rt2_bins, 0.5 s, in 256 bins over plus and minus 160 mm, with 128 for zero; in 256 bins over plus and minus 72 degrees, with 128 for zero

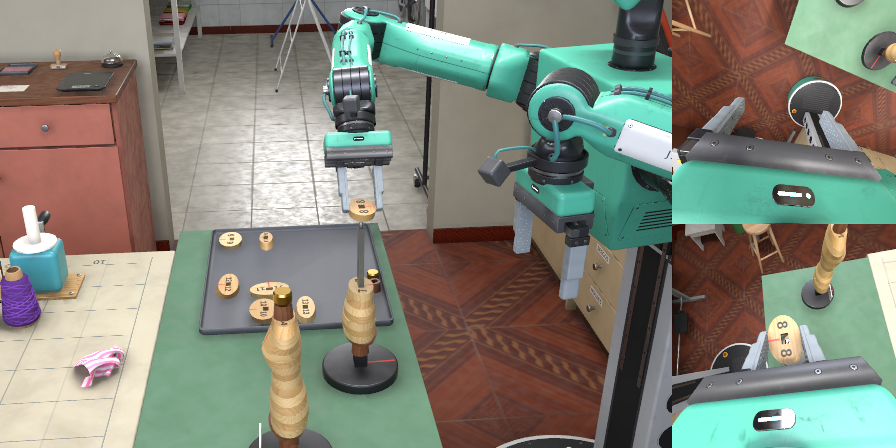R 554 38 1161, 10 64 -76, 99 -15 1, 45. L 431 416 1228, 0 0 -100, 0 -100 0, 110. Base. Camera 907 1199 1714, -23 -87 -44, -97 26 -1

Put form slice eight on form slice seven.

0 129 128 109 128 128 128 192 128 128 128 128 128 128 0 128 128 128
